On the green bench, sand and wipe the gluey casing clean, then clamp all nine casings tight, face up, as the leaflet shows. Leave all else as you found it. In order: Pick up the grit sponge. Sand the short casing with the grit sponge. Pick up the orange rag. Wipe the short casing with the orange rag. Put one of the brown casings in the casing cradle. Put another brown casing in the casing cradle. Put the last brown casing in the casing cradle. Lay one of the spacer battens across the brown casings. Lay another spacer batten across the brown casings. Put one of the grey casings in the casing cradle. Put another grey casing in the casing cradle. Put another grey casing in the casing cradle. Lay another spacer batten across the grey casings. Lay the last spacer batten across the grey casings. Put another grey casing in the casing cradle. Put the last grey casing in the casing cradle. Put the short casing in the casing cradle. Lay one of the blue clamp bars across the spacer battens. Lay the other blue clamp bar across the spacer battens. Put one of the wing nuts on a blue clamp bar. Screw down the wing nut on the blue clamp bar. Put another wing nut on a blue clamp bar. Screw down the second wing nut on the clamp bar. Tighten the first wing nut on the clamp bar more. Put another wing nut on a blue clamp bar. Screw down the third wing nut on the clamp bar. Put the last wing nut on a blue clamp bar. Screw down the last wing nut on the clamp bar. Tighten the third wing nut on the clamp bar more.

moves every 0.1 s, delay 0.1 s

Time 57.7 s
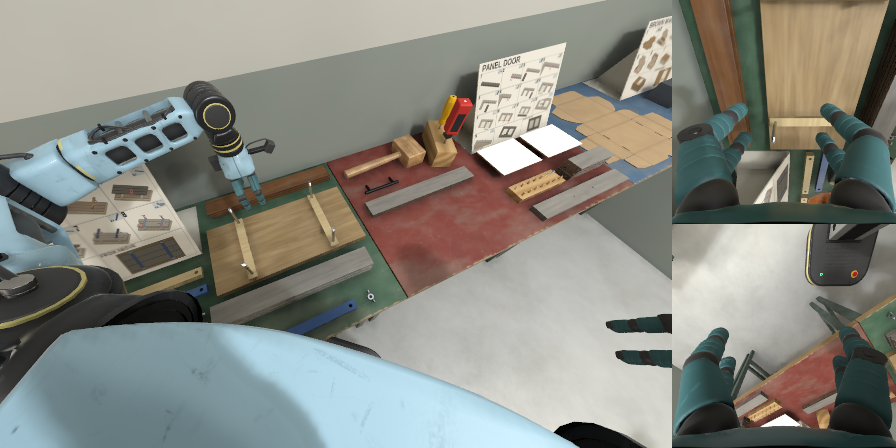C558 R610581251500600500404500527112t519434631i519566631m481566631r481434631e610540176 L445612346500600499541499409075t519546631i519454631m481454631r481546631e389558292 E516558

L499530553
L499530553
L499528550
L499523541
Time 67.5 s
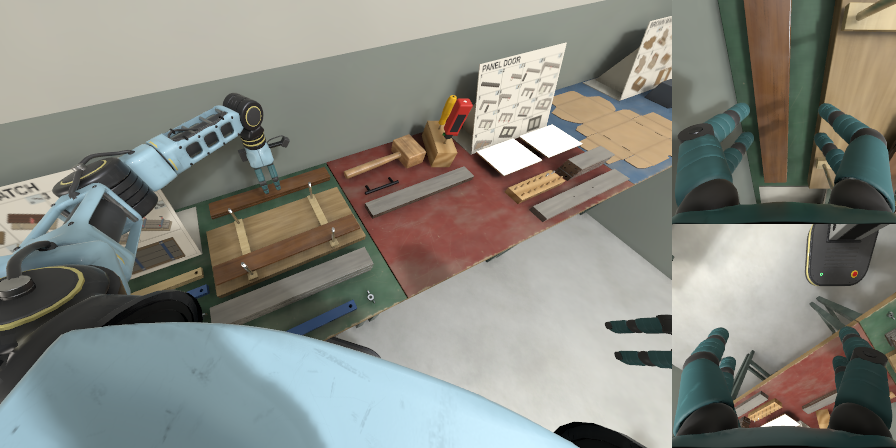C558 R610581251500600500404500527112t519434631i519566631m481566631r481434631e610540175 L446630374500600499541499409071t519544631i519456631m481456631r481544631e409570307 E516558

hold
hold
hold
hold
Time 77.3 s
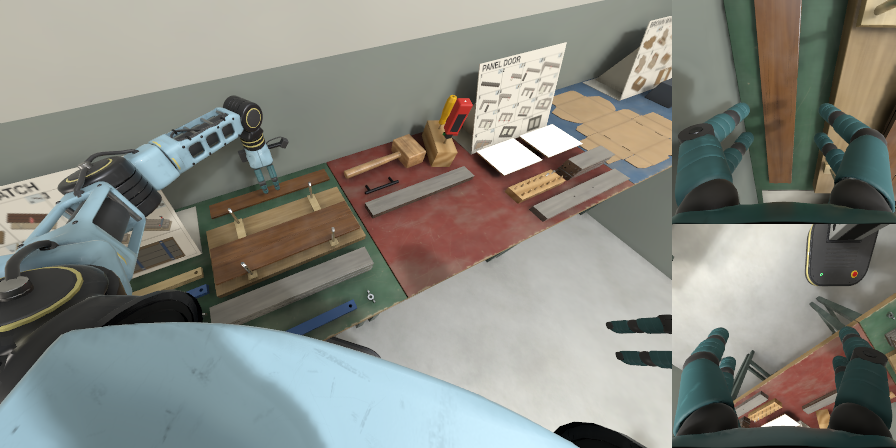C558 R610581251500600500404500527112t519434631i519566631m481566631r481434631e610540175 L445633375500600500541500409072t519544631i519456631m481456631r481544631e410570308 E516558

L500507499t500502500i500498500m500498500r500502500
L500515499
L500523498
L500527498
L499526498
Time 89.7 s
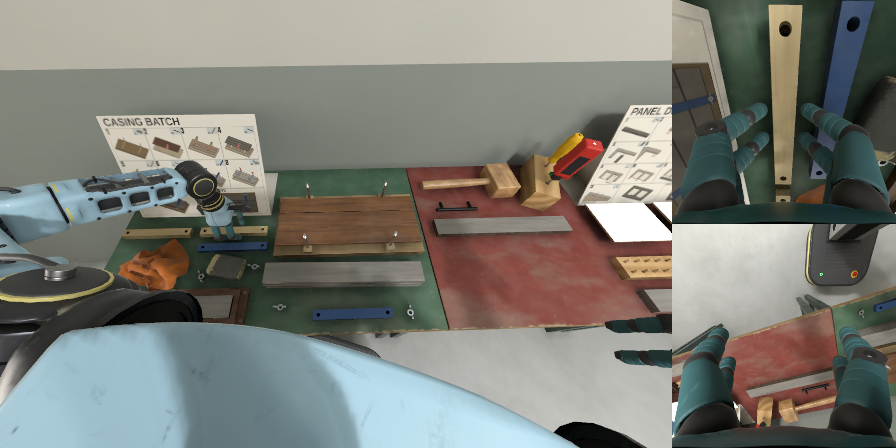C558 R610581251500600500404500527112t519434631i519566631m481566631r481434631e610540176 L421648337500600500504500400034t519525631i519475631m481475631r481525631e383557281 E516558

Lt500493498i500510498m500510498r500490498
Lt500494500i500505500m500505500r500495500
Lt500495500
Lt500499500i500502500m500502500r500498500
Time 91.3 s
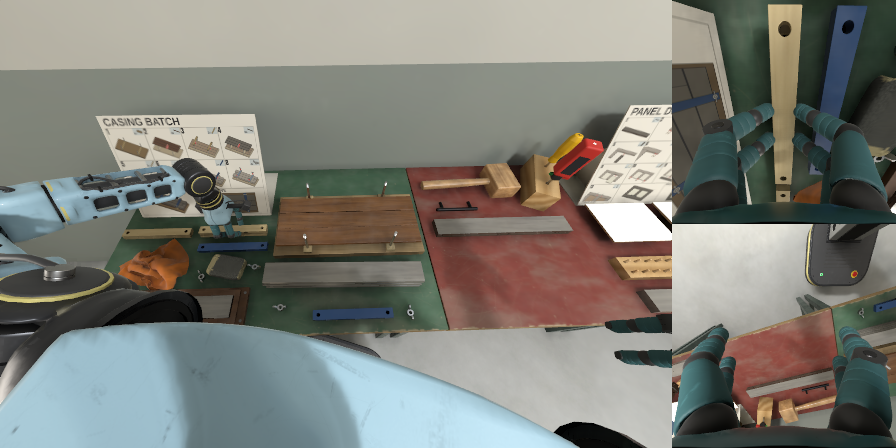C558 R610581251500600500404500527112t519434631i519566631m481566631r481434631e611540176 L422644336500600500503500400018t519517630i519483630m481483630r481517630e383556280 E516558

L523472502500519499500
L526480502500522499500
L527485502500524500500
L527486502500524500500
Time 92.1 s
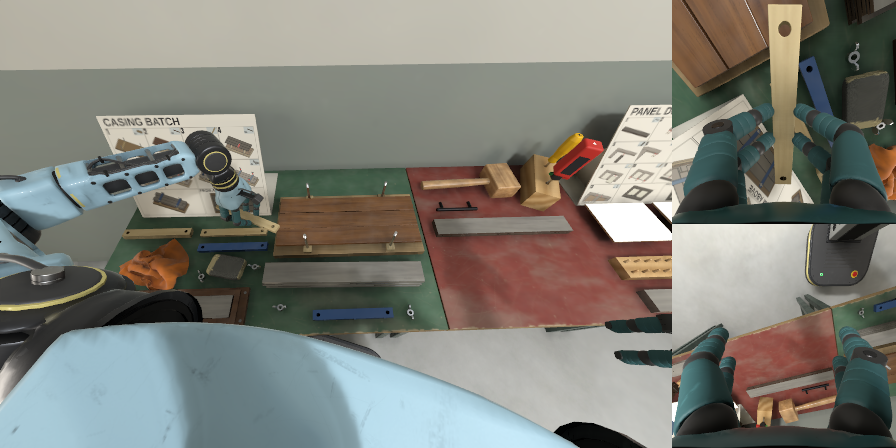C558 R610581251500600500404500527112t519434631i519566631m481566631r481434631e610540176 L438630338500600500456500410018t519517630i519483630m481483630r481517630e385559285 E516558

L527487502500524500500
L527487502500524500500
L528486502500524499500
L528486502500524499500
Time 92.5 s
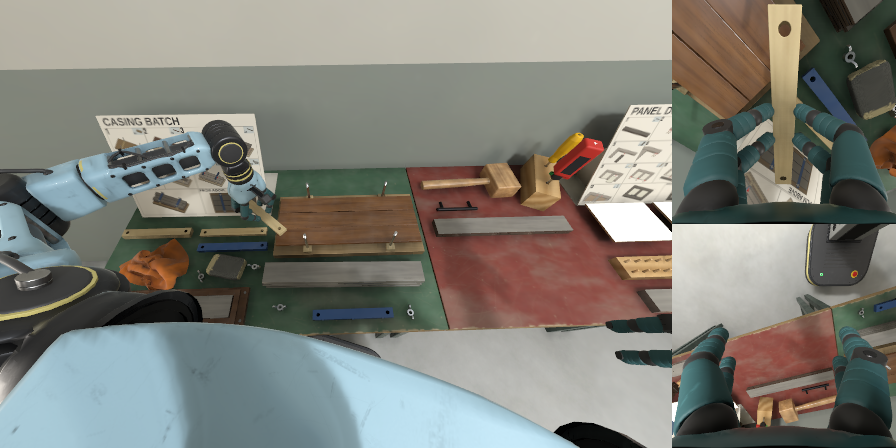C558 R610581251500600500404500527112t519434631i519566631m481566631r481434631e610540176 L447625339500600500432500427018t519517630i519483630m481483630r481517630e389562291 E516558

L528486502500524499500
L527487502500524500500
L527487502501524500500
L527487502500523500500
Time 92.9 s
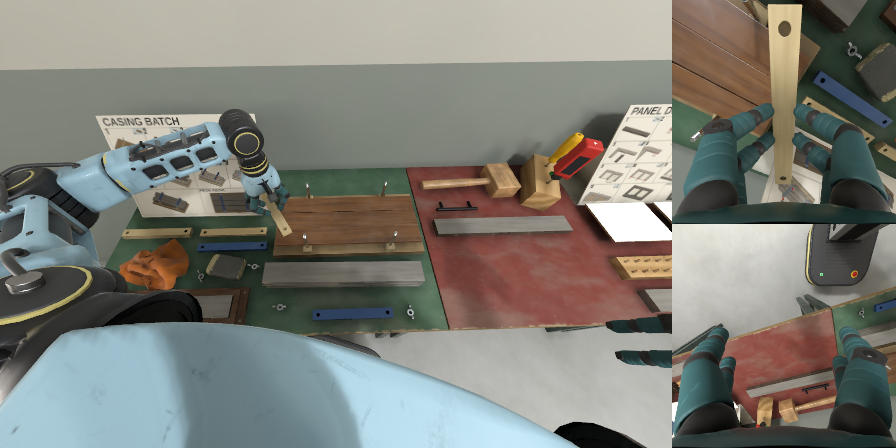C558 R610581251500600500404500527112t519434631i519566631m481566631r481434631e610540176 L457620340500600499414500450018t519517630i519483630m481483630r481517630e395565296 E516558

L528489502500523500500
L529492502498523501500
L530497502498523502500
L531501502497521503500
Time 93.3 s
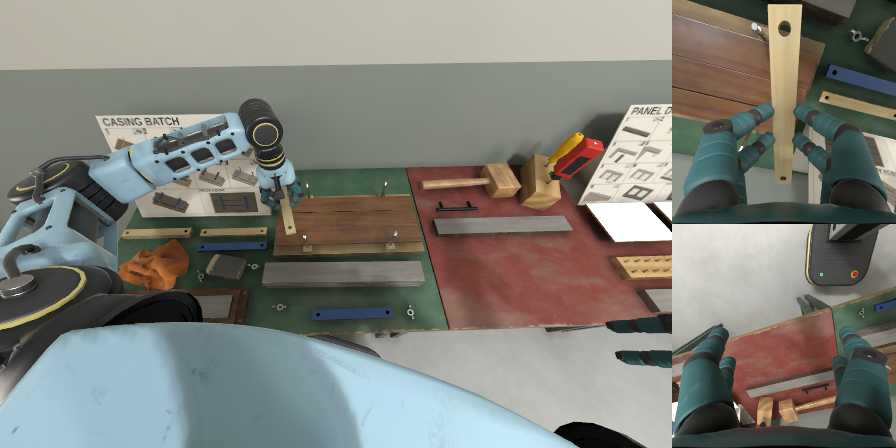C558 R610581251500600500404500527112t519434631i519566631m481566631r481434631e610540176 L467617341500600499403499476018t519517630i519483630m481483630r481517630e402567303 E516558

L529508502498515502500
L525511502499508501500
L516510501t500489496
L508505500
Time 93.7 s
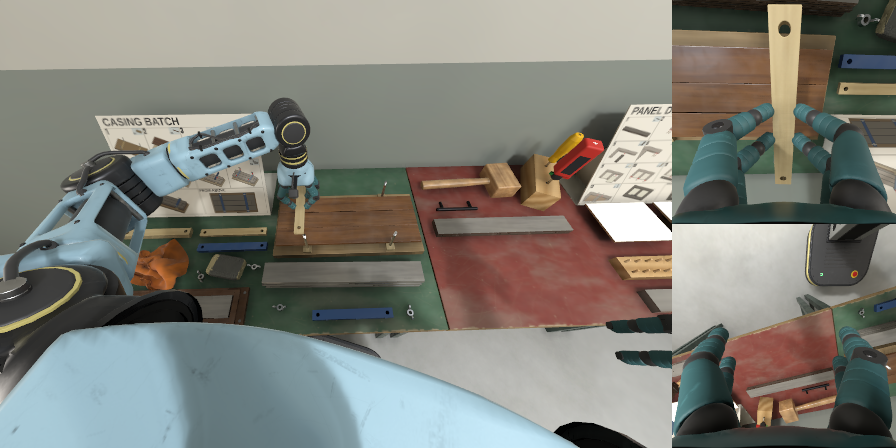C558 R610581251500600500404500527112t519434631i519566631m481566631r481434631e610540176 L477619342496600496400496496018t519517630i519483630m481483630r481517630e412570309 E516558

hold
hold
hold
hold
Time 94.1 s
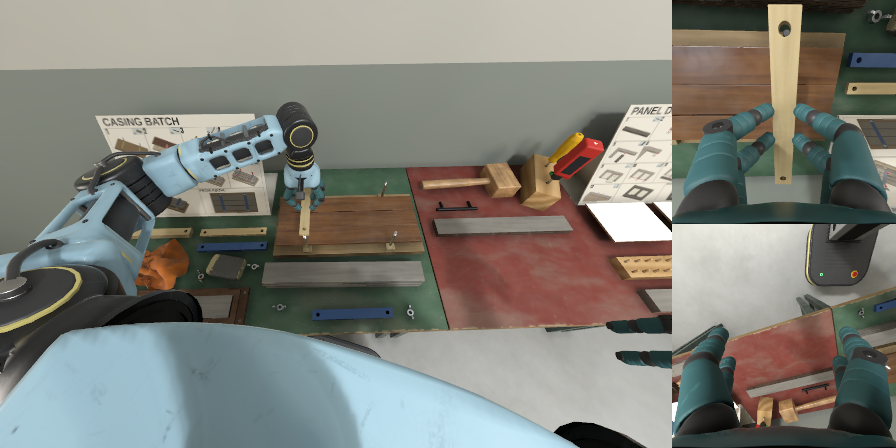C558 R610581251500600500404500527112t519434631i519566631m481566631r481434631e610540176 L479620343496600496400496496018t519517630i519483630m481483630r481517630e414571309 E516558

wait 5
L498499499
hold
hold
L499500500
hold
hold
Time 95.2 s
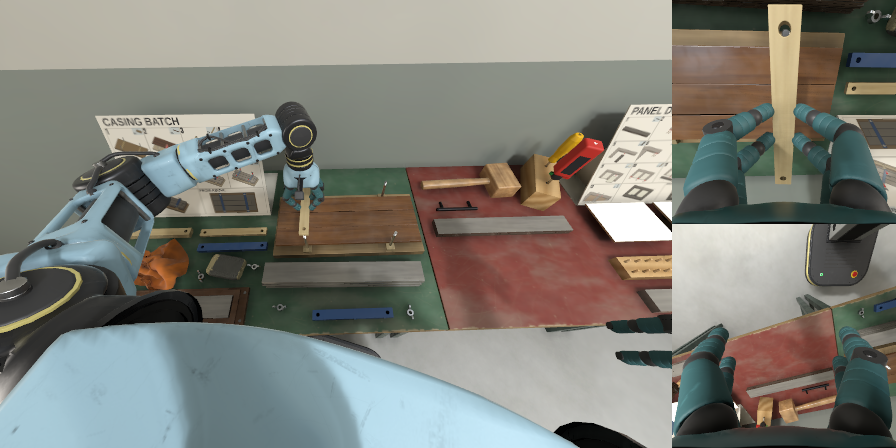C558 R610581251500600500404500527112t519434631i519566631m481566631r481434631e610540176 L479620343496600496400496496018t519517630i519483630m481483630r481517630e413571309 E516558

hold
L499502498
L498504497500501501500
L498506497
L498506498
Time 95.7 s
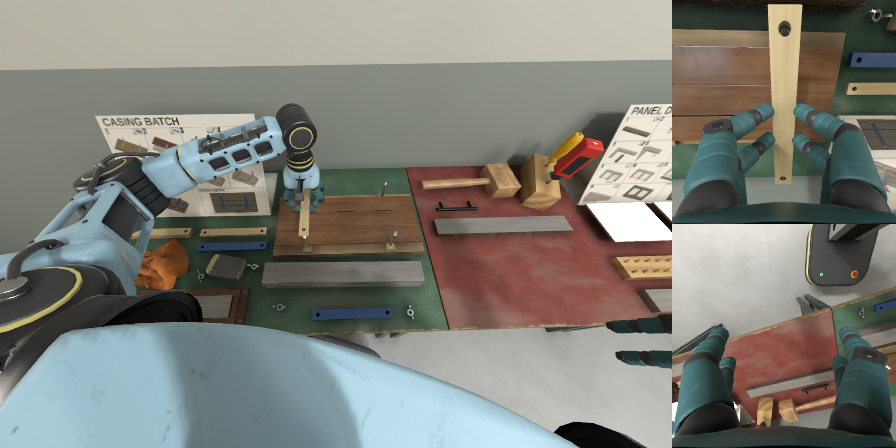C558 R610581251500600500404500527112t519434631i519566631m481566631r481434631e610540176 L479621342496600496400496497018t519517630i519483630m481483630r481517630e413571309 E516558

L499506499
L499506499
L500507499
L500507499
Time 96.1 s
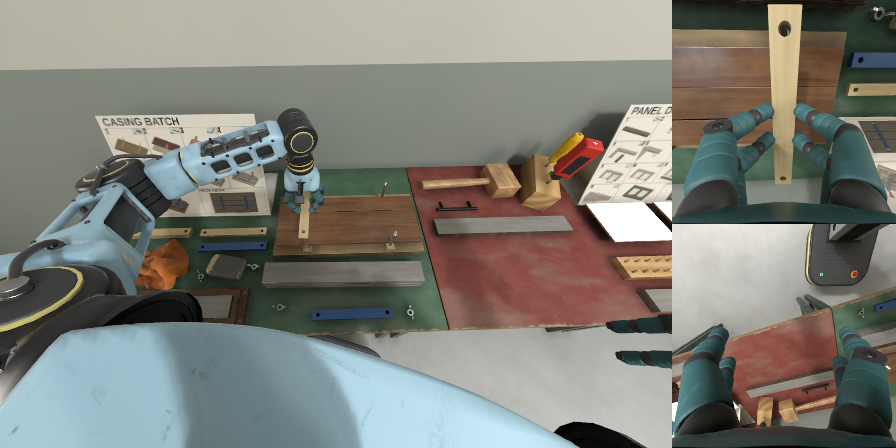C558 R610581251500600500404500527112t519434631i519566631m481566631r481434631e610540176 L479623342495600496400495497018t519517630i519483630m481483630r481517630e413572309 E516558

L500507500
L499506500
L499506500
L499506499
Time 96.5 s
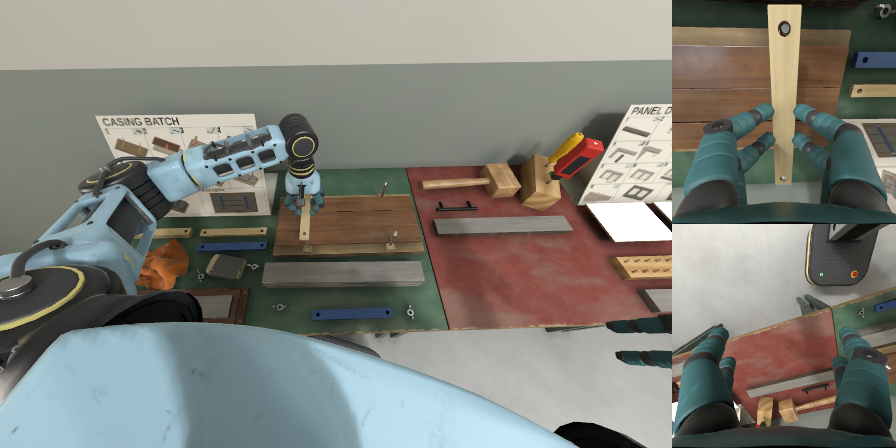C558 R610581251500600500404500527112t519434631i519566631m481566631r481434631e610540176 L479626342495600496400495497018t519517630i519483630m481483630r481517630e414573309 E516558

L499507499
L499506500
L500504500
hold
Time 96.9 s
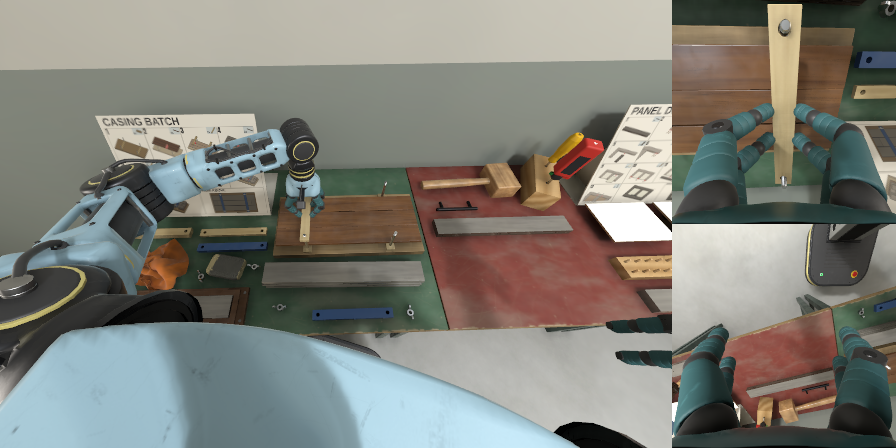C558 R610581251500600500404500527112t519434631i519566631m481566631r481434631e610540176 L479628342495600496400495497018t519517630i519483630m481483630r481517630e414573308 E516558

hold
hold
L499502499501500499500
L498503499502500498500
L498504498502500497500
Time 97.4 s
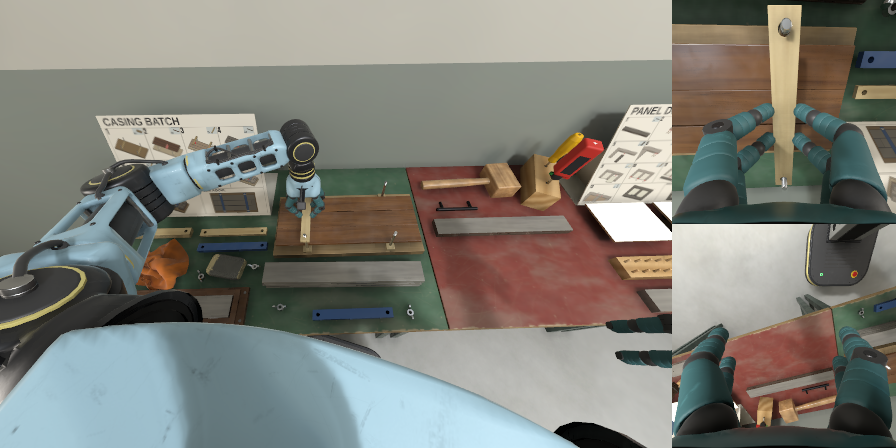C558 R610581251500600500404500527112t519434631i519566631m481566631r481434631e610540176 L479629342496600497400496497018t519517630i519483630m481483630r481517630e414574308 E516558

L498504498502500497500
L498508498502500497500
L498512498t500490497i500521491m500521491
L499518499
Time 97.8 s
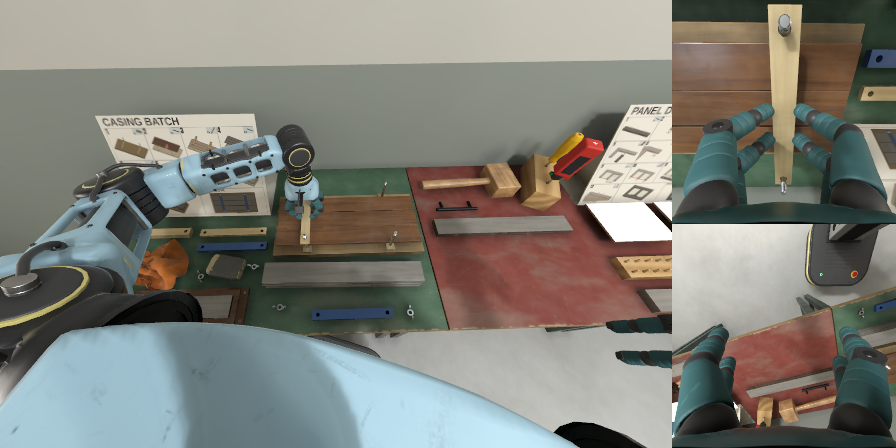C558 R610581251500600500404500527112t519434631i519566631m481566631r481434631e610540176 L478631342499600499400499497018t519517630i519483630m481483630r481517630e412574307 E516558

L499520499
L499519499
L499515499t500492497i500516493m500516493r500485494
L499508499t500497499i500505498m500505498r500495498
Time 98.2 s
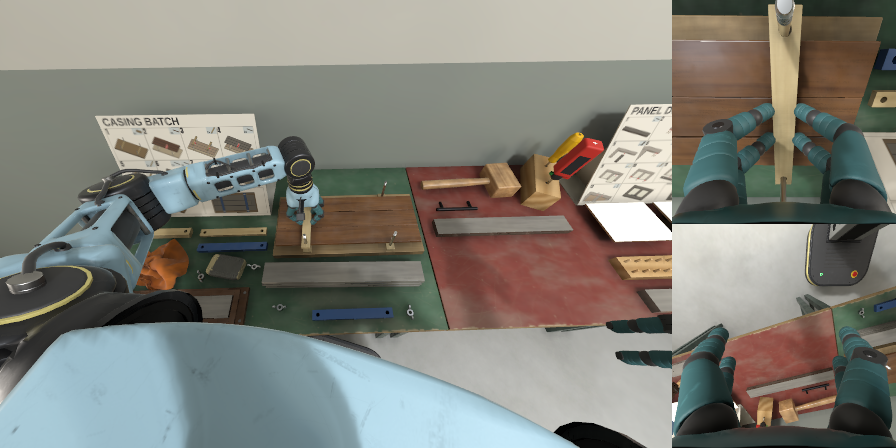C558 R610581251500600500404500527112t519434631i519566631m481566631r481434631e610540176 L478638342499600499400499497018t519517630i519483630m481483630r481517630e412576306 E516558

Lt500501500i500499500m500499500r500501500
Lt500503500i500497500m500497500r500503500
Lt500505500i500495500m500495500r500504500
Li500496500m500496500
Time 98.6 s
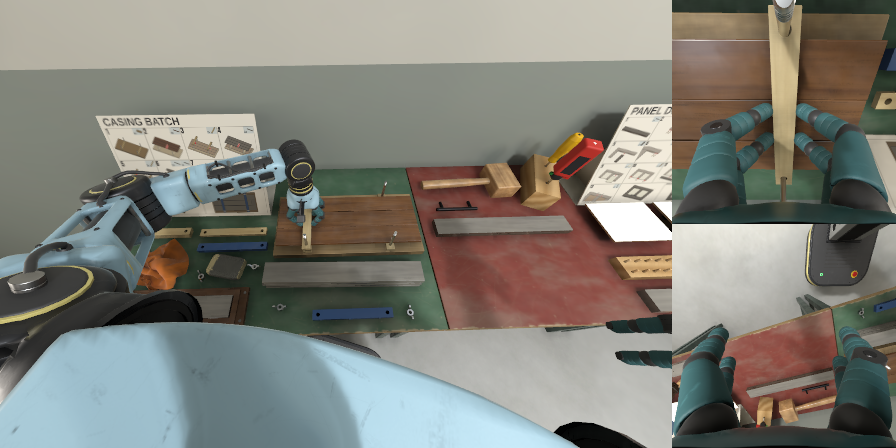C558 R610581251500600500404500527112t519434631i519566631m481566631r481434631e610540176 L479639342500600500400500497023t519520630i519481630m481481630r481520630e412577306 E516558

Lr500503500
Li500497500m500497500
Lr500502500
Lr500502500
hold
Lm500499501
Li500499501
hold
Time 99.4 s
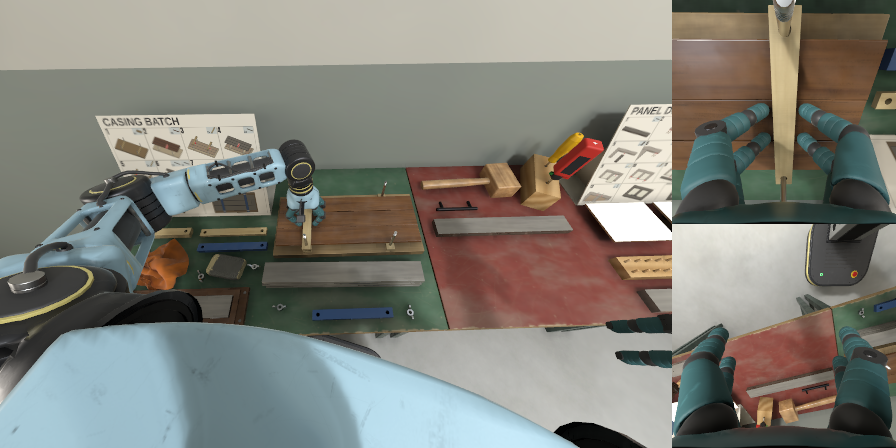C558 R610581251500600500404500527112t519434631i519566631m481566631r481434631e610540176 L479639342500600500400500497031t519523630i519476630m481477630r481524630e412577306 E516558

L499499499i500501500r500499500
L498490499e498493502
L497481499500499500500i500501500
L491478499501494500500i500499500r500500501
L485483498501488500500t500501501r500501501
L477490497500482500500m500499500r500502501
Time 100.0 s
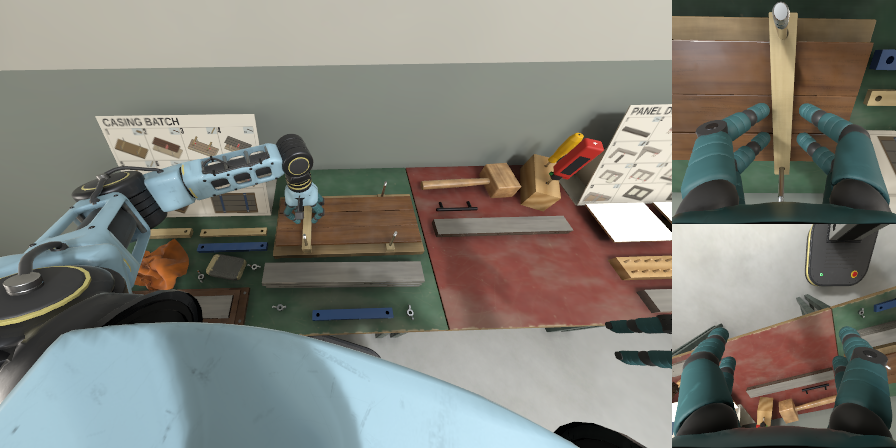C558 R610581251500600500404500527112t519434631i519566631m481566631r481434631e610540175 L478634342500600500400500495030t519523630i519477630m481476631r481523630e410575306 E516558

L472496497500479500500
L469500497499478500500t500501500i500499501
L469501497500477500500
L469501497500477500500
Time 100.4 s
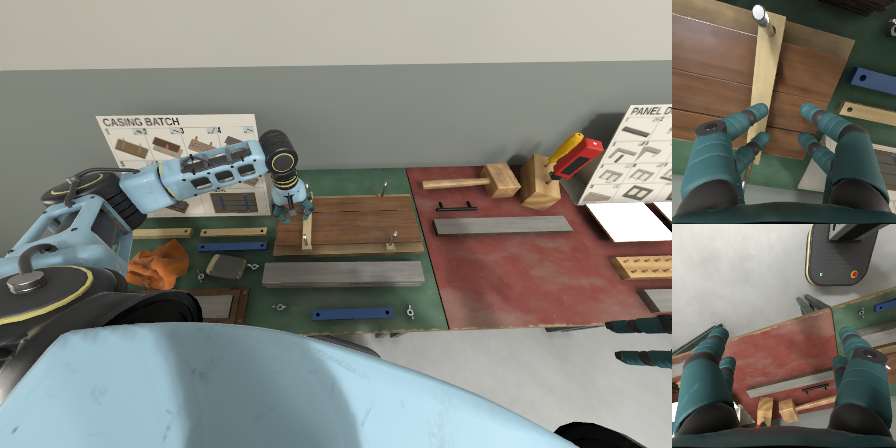C558 R610581251500600500404500527112t519434631i519566631m481566631r481434631e610540176 L469632341500600500404500472032t519524631i519476631m481476631r481524631e403572302 E516558

L469500497500477500500
L469500496500477500500
L469501496500476500500
L469501496500476500500
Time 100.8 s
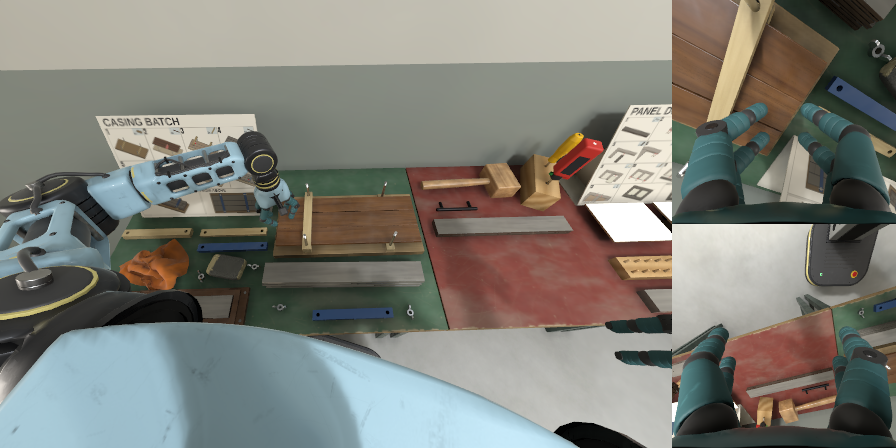C558 R610581251500600500404500527112t519434631i519566631m481566631r481434631e610540176 L458632340500600501415500447034t519525631i519475631m481475631r481525631e396569296 E516558

L470501497499476500500
L469500497499477500500
L470500497500477500500
L469500496500477500500
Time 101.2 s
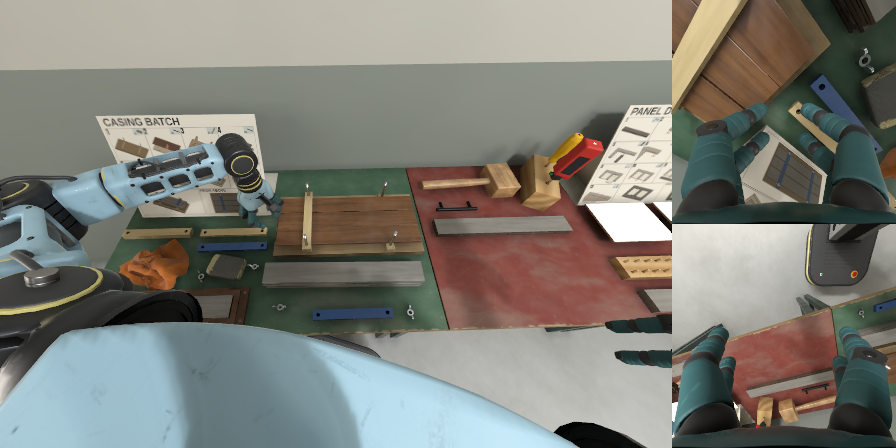C558 R610581251500600500404500527112t519434631i519566631m481566631r481434631e610540176 L448633339500600500434500425034t519525631i519475631m481475631r481525631e390565291 E516558

L469501496500477500500
L469500497500477500500
L469500497500477500500
L470500497500477500500
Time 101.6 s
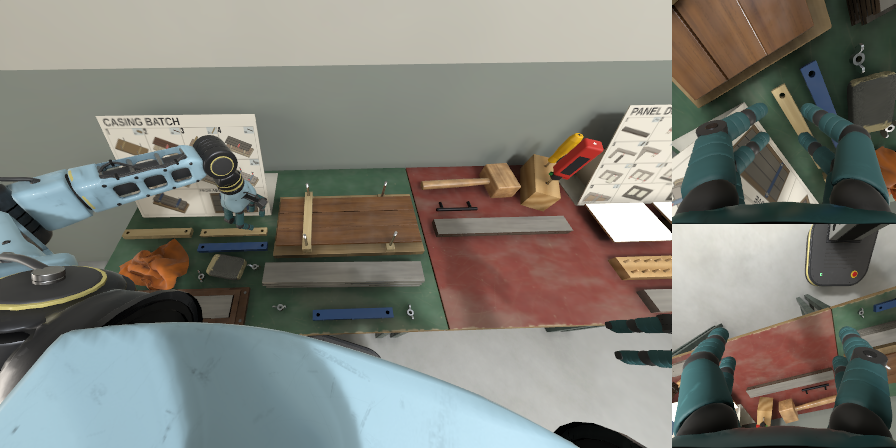C558 R610581251500600500404500527112t519434631i519566631m481566631r481434631e610540176 L437633338500600500458500409034t519525631i519475631m481475631r481525631e386560285 E516558

L470501496500477500500
L470500496500477500500
L471500497500478500500
L476500497500481500500
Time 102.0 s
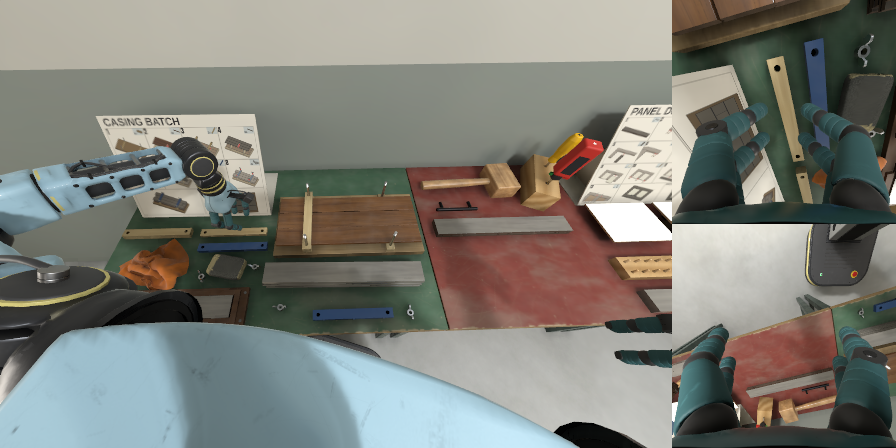C558 R610581251500600500404500527112t519434631i519566631m481566631r481434631e610540176 L427633337500600500484500401034t519525631i519475631m481475631r481525631e382554280 E516558

L482500498500486501500
L489500498500492501500
hold
L499500499500499500500
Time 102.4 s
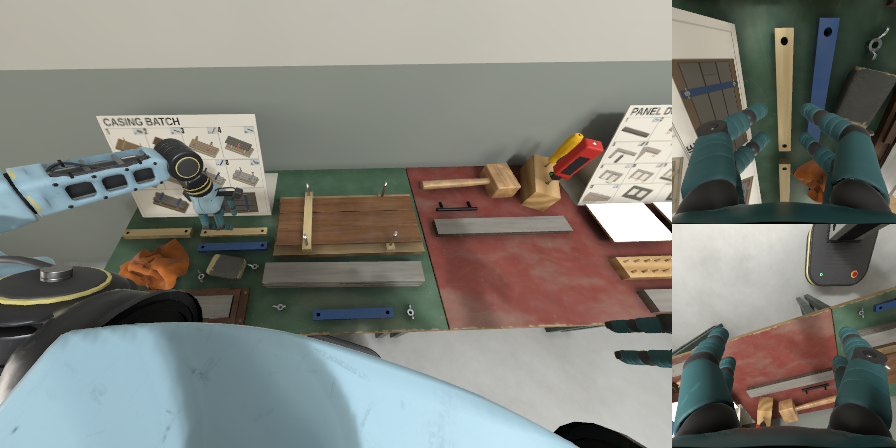C558 R610581251500600500404500527112t519434631i519566631m481566631r481434631e611540176 L420633337500600500503500400034t519525631i519475631m481475631r481525631e381551277 E516558

hold
hold
L500499499
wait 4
L501500499
hold
hold
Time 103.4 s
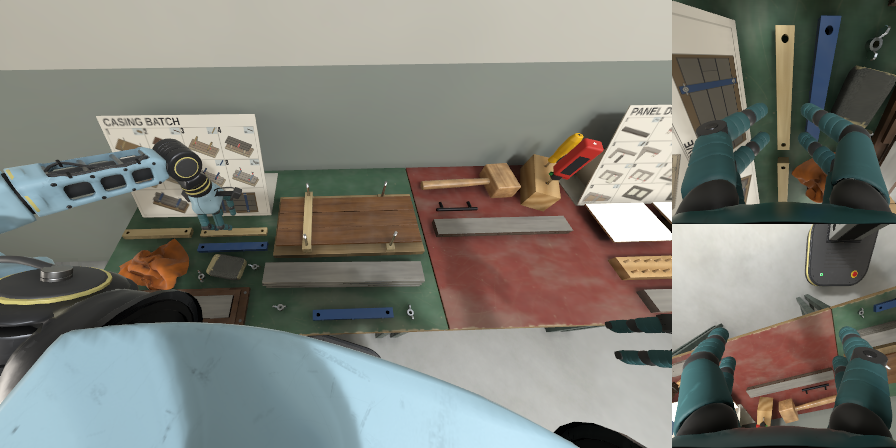C558 R610581251500600500404500527112t519434631i519566631m481566631r481434631e611540176 L420633337500600500504500400034t519525631i519475631m481475631r481525631e381550277 E516558

hold
L500507499
L500515499
L501524499
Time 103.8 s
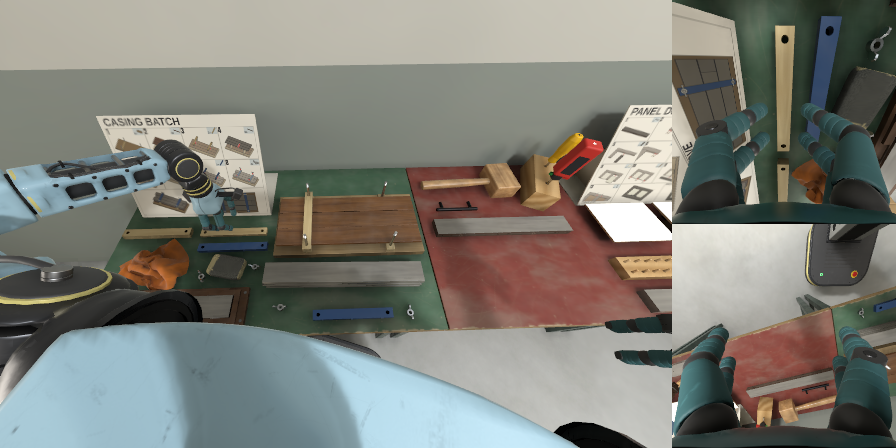C558 R610581251500600500404500527112t519434631i519566631m481566631r481434631e610540176 L420635337500600500504500400034t519525631i519475631m481475631r481525631e381551277 E516558

L501528499
L500527499
L500524499
L500521499
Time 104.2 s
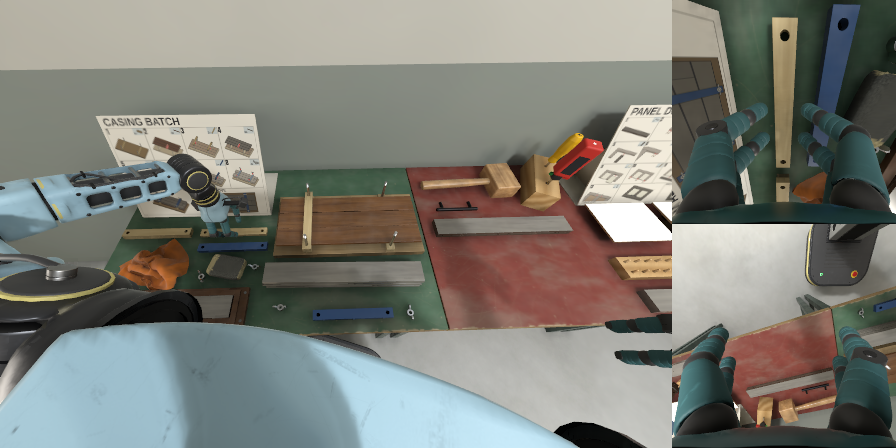C558 R610581251500600500404500527112t519434631i519566631m481566631r481434631e610540176 L420644337500600500504500400034t519525631i519475631m481475631r481525631e382555279 E516558

L500518499
L500512499
hold
hold
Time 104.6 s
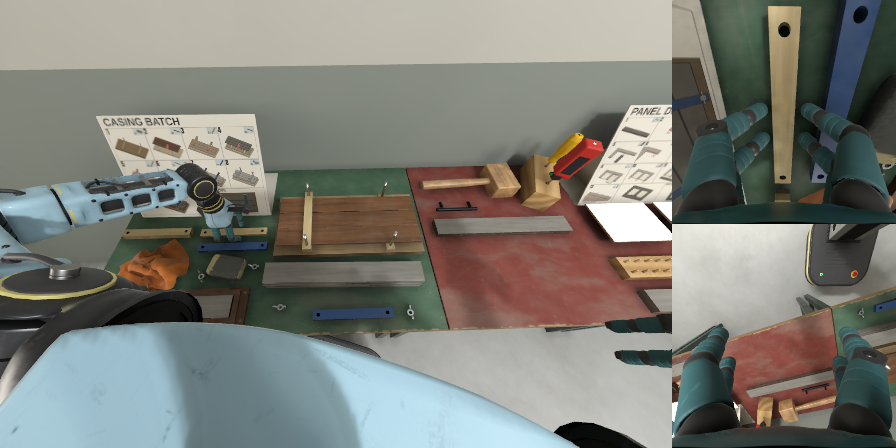C558 R610581251500600500404500527112t519434631i519566631m481566631r481434631e610540176 L420650337500600500504500400033t519525631i519475631m481475631r481525631e383558281 E516558

Lt500494500i500506500m500505500r500494500
Lt500496499i500504499m500503499r500496499
Lt500492498i500514496m500512497r500487497
Lt500487496i500522492m500521493r500479493
Lt500487495i500522491m500522491r500478491
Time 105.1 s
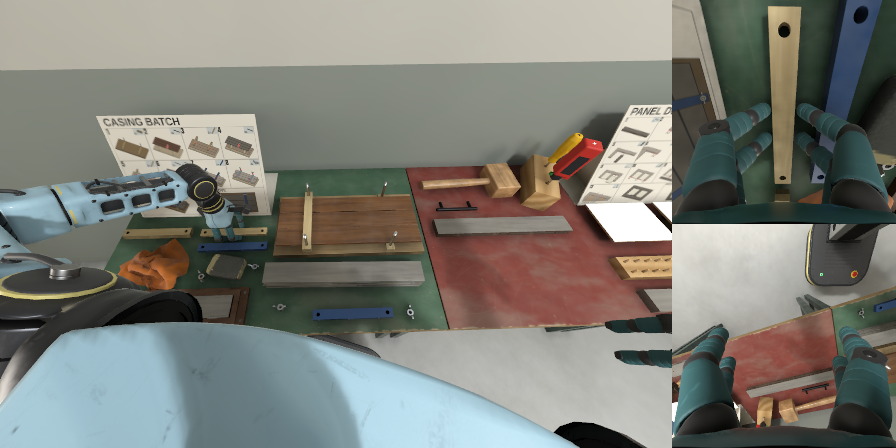C558 R610581251500600500404500527112t519434631i519566631m481566631r481434631e610540176 L420650337500600500504500400024t519520630i519480630m481480630r481520630e383558281 E516558

Li500518493m500519493
Lm500518493r500481492
Lt500489496
hold
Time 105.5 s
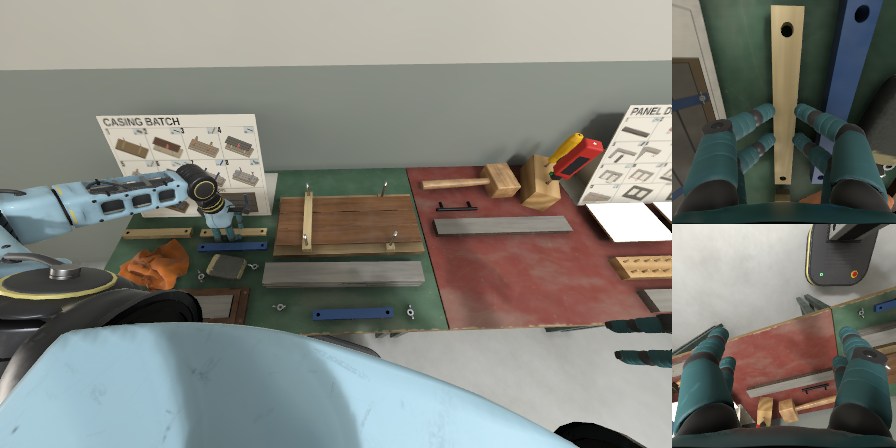C558 R610581251500600500404500527112t519434631i519566631m481566631r481434631e610540176 L420650337500600500504500400018t519518629i519483630m481483630r481517630e383558281 E516558

Li500518492
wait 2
L500489499
L502478499500501500500
L512464500500506500500
L524458501500511499500
L537458502500517500500
